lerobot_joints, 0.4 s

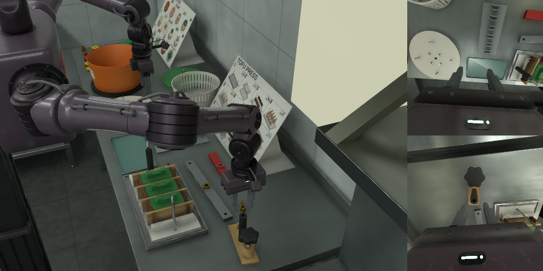R joints 100 44 -126 87 -62 9 44, 518 -288 147, 0 0 -100, -100 1 0, 38. L joints 118 68 -126 117 -76 4 -44, 410 318 232, 0 0 -100, -1 -100 0, 56. Torso joints 884. Base. Camera 124 -1076 1008, 28 77 -58, 94 -35 -2
{"right_j1.pos": 100.0, "right_j2.pos": 44.3, "right_j3.pos": -125.6, "right_j4.pos": 87.3, "right_j5.pos": -61.6, "right_j6.pos": 8.6, "right_j7.pos": 43.6, "right_grip.pos": 34, "left_j1.pos": 117.8, "left_j2.pos": 67.8, "left_j3.pos": -126.5, "left_j4.pos": 116.6, "left_j5.pos": -75.7, "left_j6.pos": 4.1, "left_j7.pos": -44.3, "left_grip.pos": 51, "t1.pos": 883.8, "forward.pos": 0.0, "left.pos": 0.0, "turn_left.pos": 0.0}

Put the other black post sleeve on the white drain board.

{"right_j1.pos": 98.3, "right_j2.pos": 44.0, "right_j3.pos": -126.0, "right_j4.pos": 85.3, "right_j5.pos": -60.0, "right_j6.pos": 8.2, "right_j7.pos": 42.3, "right_grip.pos": 34, "left_j1.pos": 117.8, "left_j2.pos": 67.8, "left_j3.pos": -126.5, "left_j4.pos": 116.7, "left_j5.pos": -75.8, "left_j6.pos": 4.1, "left_j7.pos": -44.2, "left_grip.pos": 51, "t1.pos": 883.8, "forward.pos": 0.0, "left.pos": 0.0, "turn_left.pos": 0.0}
